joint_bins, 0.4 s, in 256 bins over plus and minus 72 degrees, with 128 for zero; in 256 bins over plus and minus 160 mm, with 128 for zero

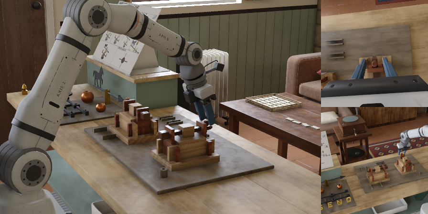R joints -13 25 93 -6 44 17, 666 121 135, 32 0 -95, 0 -100 0, 44. Torso joints 329. Camera -200 -1223 646, 44 85 -29, 89 -46 0

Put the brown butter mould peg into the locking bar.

128 118 126 129 140 127 102 128
